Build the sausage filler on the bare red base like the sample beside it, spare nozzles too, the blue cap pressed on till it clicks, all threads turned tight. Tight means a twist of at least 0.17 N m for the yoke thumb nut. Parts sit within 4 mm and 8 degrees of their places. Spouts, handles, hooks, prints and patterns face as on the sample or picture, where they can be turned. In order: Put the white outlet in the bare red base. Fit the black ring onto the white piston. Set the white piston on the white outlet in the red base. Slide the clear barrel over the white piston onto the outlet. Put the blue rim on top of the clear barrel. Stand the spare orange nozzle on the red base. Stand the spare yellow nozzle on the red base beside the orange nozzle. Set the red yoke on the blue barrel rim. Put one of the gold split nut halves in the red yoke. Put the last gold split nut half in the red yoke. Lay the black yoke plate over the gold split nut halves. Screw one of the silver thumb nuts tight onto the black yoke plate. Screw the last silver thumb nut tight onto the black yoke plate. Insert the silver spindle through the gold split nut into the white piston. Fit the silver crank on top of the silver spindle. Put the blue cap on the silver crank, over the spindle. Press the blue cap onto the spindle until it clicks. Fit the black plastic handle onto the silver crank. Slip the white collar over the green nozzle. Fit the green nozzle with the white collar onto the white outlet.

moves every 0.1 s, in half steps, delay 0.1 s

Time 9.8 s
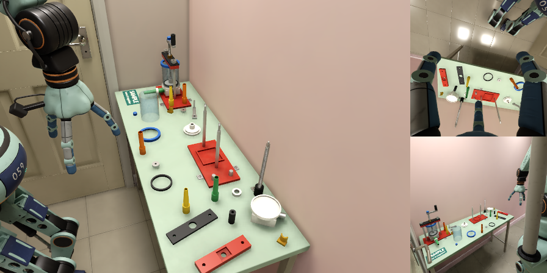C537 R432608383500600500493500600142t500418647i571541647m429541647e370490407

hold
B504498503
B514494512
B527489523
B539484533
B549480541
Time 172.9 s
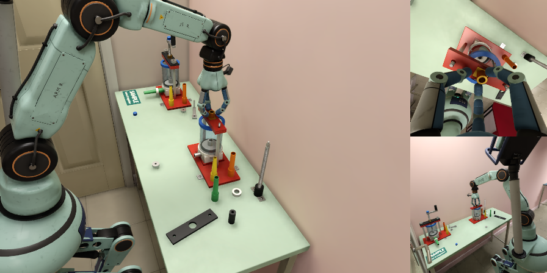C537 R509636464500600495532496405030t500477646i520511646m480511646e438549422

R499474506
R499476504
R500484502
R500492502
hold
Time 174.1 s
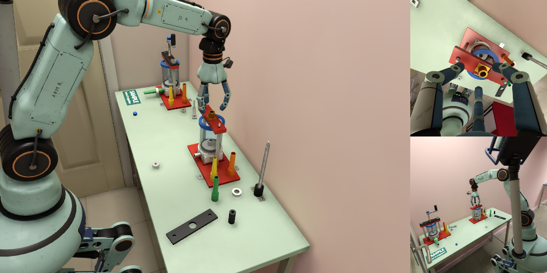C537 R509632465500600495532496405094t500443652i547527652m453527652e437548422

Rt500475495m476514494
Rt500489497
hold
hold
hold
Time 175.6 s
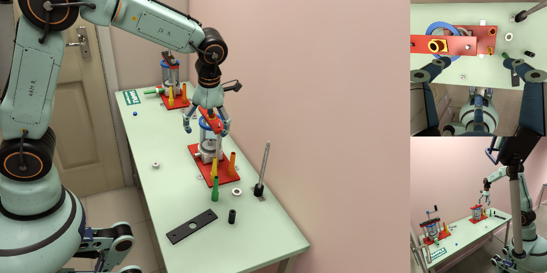C537 R505633431503599514475514404098t500438647i547527646m452528646e424539407

R485524391513552494500t500508500i489494499m511494499
R485524395513550492500t500508499i490494494m510494495
R483526393511552492500t500509499i490494490m510494491
R484528397509552491500t500509500i495497494m506497494
R487542405510550489500t500512497i496497494m504498494
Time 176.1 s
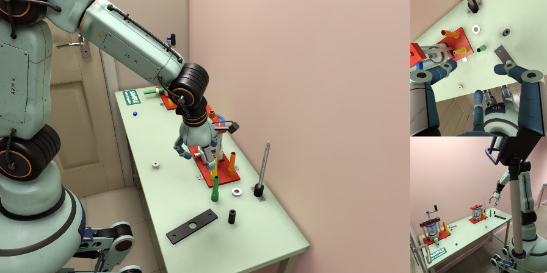C537 R501640402519596521435528430066t500451646i532519638m467519639e416536404

R487562421508544489500t500512493i498498496m503498495
R492586446503528494500t500512490
R496600471t500505494m501499498
R500610488t500503496
R500608498t500501500i498500500m501499500
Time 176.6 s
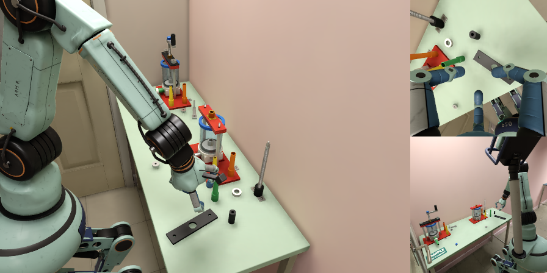C537 R499663389527594520423534446053t500465637i530517635m471517635e428540399

R498598502t500501502i495498499m504498499
R500582500t500500499i500501500m500501500
R500554500t500501497m499501500
R500532500t500501497
hold
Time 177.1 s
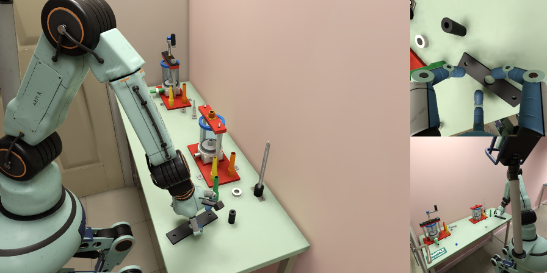C537 R499682389527594519423533446051t500466635i529517634m471517635e443548395

R500502502
hold
R500500500
hold
R500502500
R500504502
R500508502
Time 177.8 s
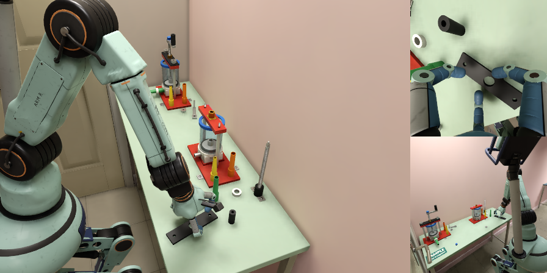C537 R499683389528594519423534446052t500466635i529517634m471517635e443548395

R500510500
R500510498
R500510498
R500510500
R500510500
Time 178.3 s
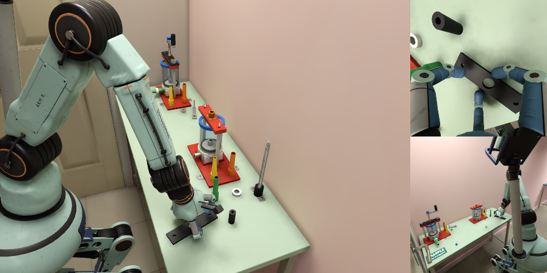C537 R499686389528594519423534446052t500466635i529517634m471517635e446550395

R500510500
R500510500
R500500500i500500501
hold
Rm500501501
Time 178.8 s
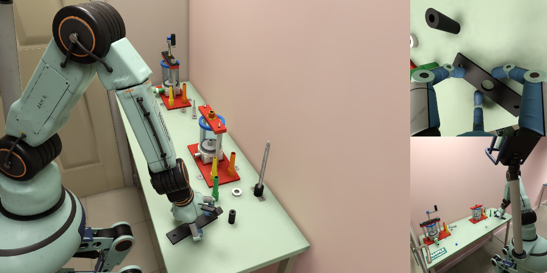C537 R499687389527594519423534446051t500466635i529517635m471517634e446550395

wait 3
R500504500t500502498i497498498m503498498
R500506500t500512498i490494498m510494498
Rt500512498i490494498m510494498
Ri497499500m504498500
Rt500505499i503503499m500502499
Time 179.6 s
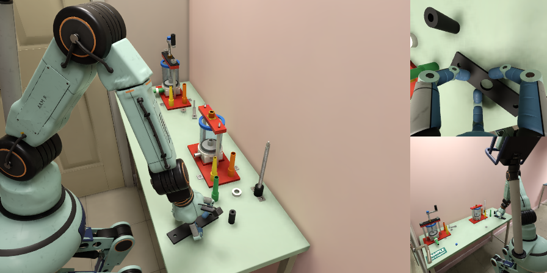C537 R499687389527594519423533446037t500478633i526512634m474512634e447551394

Rt500504498i494499497m505500497
Rt500505498i490497496m509497496
Rt500507496i486494494m512494494
Rt500505497
Rt500503498
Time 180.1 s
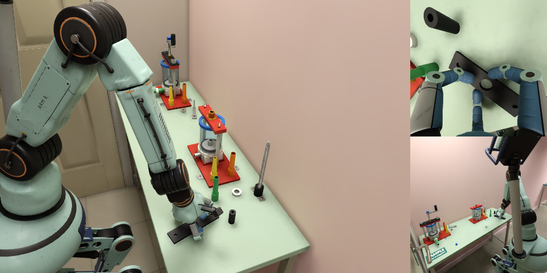C537 R499688389527594519423534446031t500485629i526510633m474510633e447551394

Rt500501500
hold
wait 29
R500492500
R500476500500498500500
R500448500500488500500
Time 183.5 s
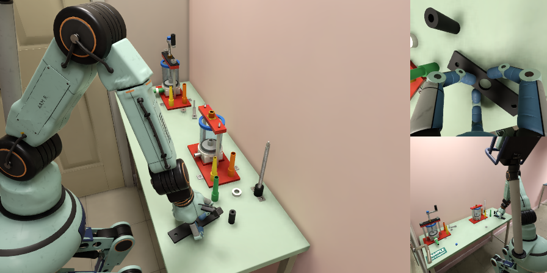C537 R499686389528594519423534446030t500486629i525510633m474510633e445549395

R500420500500478500500
R500402500500472500500
R500394500500468500500
R501392508500464502500
R503396521500462502500
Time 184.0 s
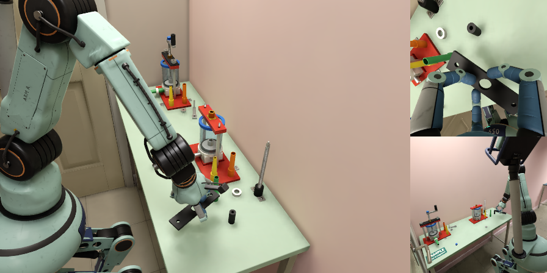C537 R499662389523594525438534429030t500486629i525510633m474509633e428540399

R508410546500460500500
R512426572500458500500
R513448591500460502500
R516464601500464500500
R517470607502464500500
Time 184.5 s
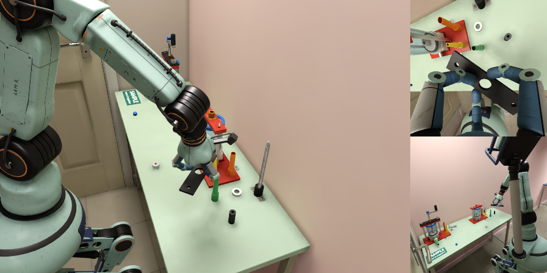C537 R501642406512595530468532411030t500486629i525510633m474509633e421538403

R515472607502466500500
R515472605502466500500
R515470605502466500500
R515472605502466500500
R517472607502466500500
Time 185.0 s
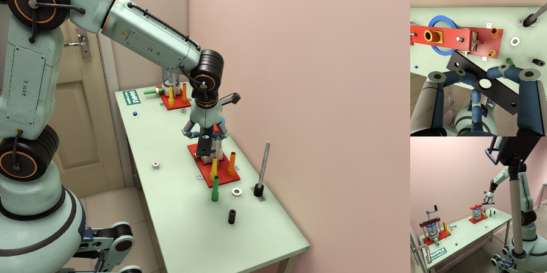C537 R505634435501595532498532405030t500486629i525510633m474509633e426540407

R515472605502468500500
R514476603502470500500
R511494591502468500500
R510512570502466500500
R507522539502476500500
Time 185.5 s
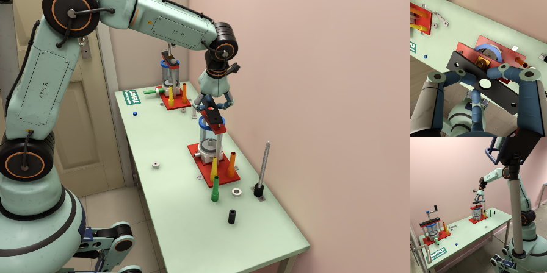C537 R508630462490595531527532409030t500486629i525510633m474509633e437546415

R502522512500490498500
R500512500
R500504498
hold
hold
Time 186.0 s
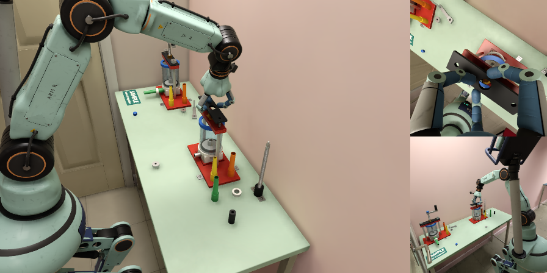C537 R509634465489595530534532412030t500486629i525510633m474509633e439547416

hold
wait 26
R500500502496500499500
R500502502492500499500
R500504502
R500506500
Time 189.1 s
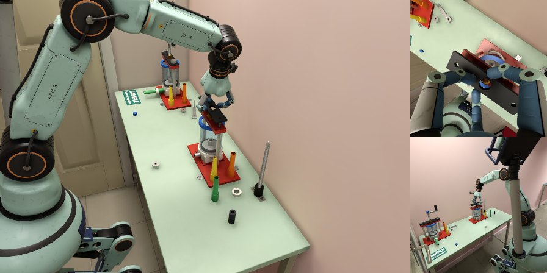C537 R509634465489596527534529411030t500486629i525510633m474509633e439547417

R500508500
R500510500
R500510500
R500510500
R500508500
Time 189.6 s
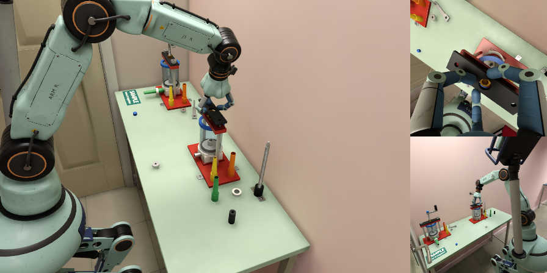C537 R509636465489596527534529411030t500486629i525510633m474509633e440548417

R500508500
R500510500
R500510500
R500510500
R500510498
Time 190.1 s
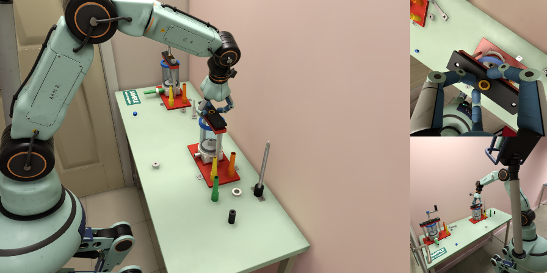C537 R509639465489596527534529411030t500486629i525510633m474509633e440549417

R500510500
R500508500
R500508500
R500508500
hold
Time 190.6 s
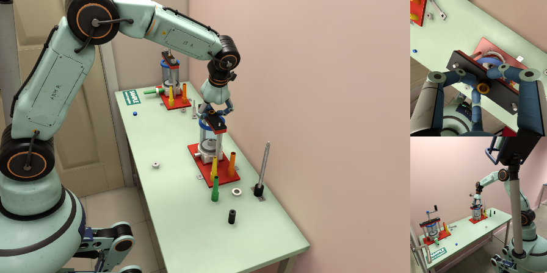C537 R509642465489596527534529411029t500486629i525510632m474509632e441549417

R500500500m513499495
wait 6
Ri489497495m511497495
Rt500497501i491498496m509498496
Rt500489503i497502499m503501499
Rt500483505i503505502m497505502
Rt500483504i505506502m496506502
Ri505507502m496507502
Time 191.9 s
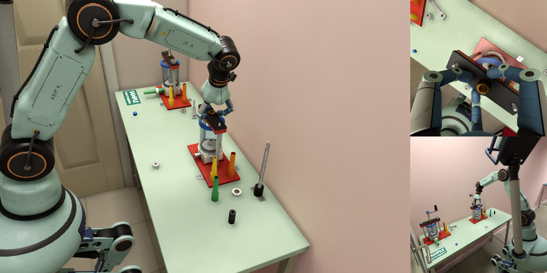C537 R509642465489596527534529411040t500474633i527511633m473510633e441549417

Ri503506501m498506501
Rt500499500i500503500m500503500
hold
hold
R500494500
R500486500
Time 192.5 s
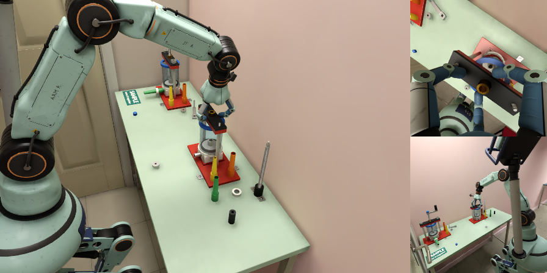C537 R509642465489596527534529411051t500467634i529517634m471517634e441549417

R500472500
R500464500
R498468500
R500480500
R500492500
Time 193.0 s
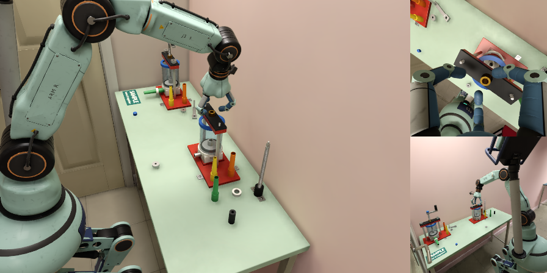C537 R509634465489596527534529411051t500467634i529517634m471517634e439547417

hold
R500500500
hold
Rm500500501
Rt500494505i505502505m495503505
Rt500480511i518510512m482510512
Rt500465513i530517513m471517513
Rt500462509i535520508m465520508
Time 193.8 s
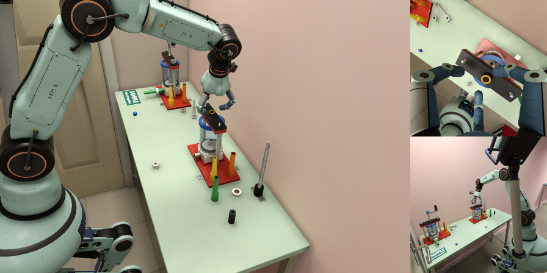C537 R509634465489596527534529411074t500455642i539523642m461522643e439547417

Rt500471502i523513502m477514502
Rt500483498i514508498m486509498
Ri505503499
Rt500497499
hold
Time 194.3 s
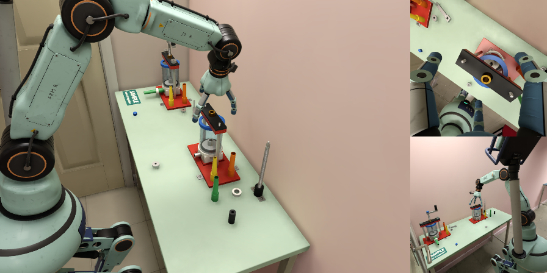C537 R509634465489596527534529411142t500419646i570540647m430541647e439547417

Rm499500500
R500498500500498500500t500506500i495497500m505496500
R498494500500496500500t500513500i490494500m511493500
R494488499498490500500i490495500
R484478496496478497500t500510500i491495500m510495500
